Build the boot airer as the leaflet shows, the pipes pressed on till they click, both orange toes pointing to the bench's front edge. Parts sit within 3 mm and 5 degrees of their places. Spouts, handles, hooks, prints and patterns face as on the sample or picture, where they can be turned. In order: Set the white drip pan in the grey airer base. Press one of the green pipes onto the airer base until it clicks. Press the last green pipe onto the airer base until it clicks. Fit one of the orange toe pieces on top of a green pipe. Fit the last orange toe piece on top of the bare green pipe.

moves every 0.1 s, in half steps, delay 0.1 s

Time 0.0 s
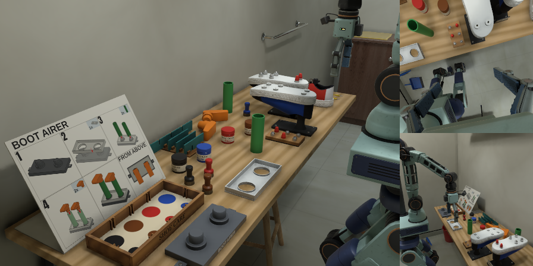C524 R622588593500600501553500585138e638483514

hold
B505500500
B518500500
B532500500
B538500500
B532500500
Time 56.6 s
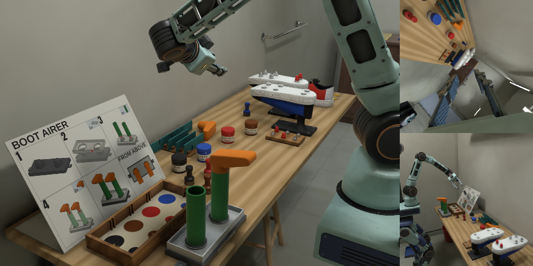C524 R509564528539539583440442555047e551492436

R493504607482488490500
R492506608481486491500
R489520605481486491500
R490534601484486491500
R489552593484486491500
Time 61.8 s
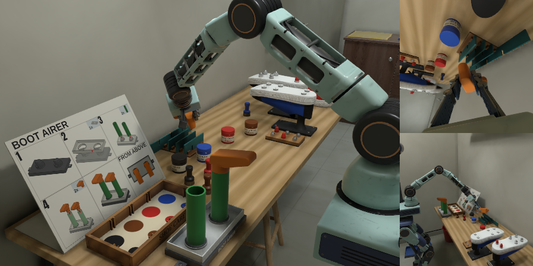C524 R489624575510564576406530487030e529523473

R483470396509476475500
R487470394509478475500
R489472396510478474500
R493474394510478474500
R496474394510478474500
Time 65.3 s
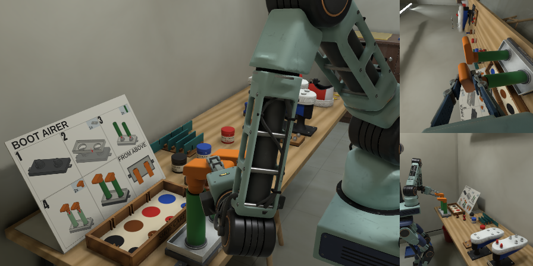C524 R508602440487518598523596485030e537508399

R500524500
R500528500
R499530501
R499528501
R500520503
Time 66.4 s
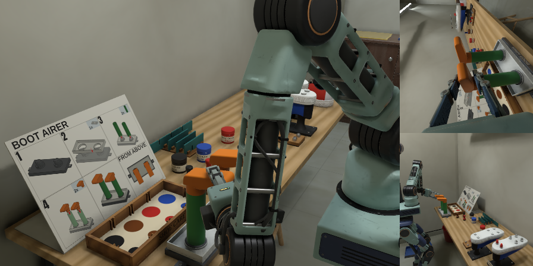C524 R508609440487518598522596486044e532513396

R505494480
R506492457
R507484429
R512478412
R511474421
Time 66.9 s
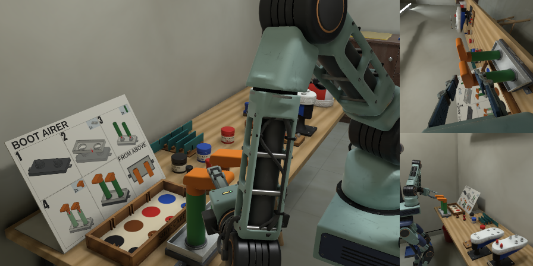C524 R509607431487518597523596485050e535512393

R508472443
R506472454501502501500
R506474457
R504484471
hold
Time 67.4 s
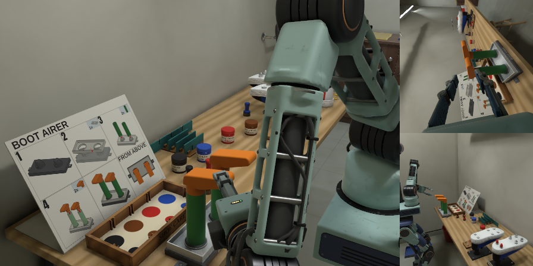C524 R511599414487518598522596485050e539512389

hold
hold
hold
hold
hold
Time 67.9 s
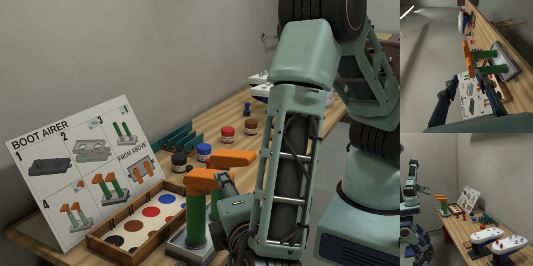C524 R511599413487518598522596485050e539512388

hold
hold
hold
hold
hold
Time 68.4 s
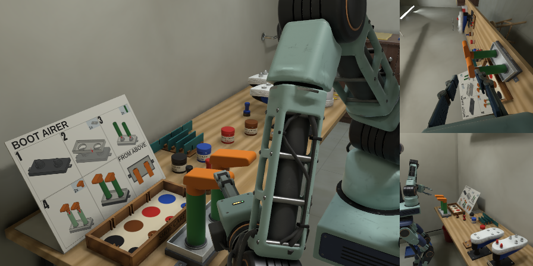C524 R511599413487518598522596485050e539512388

done
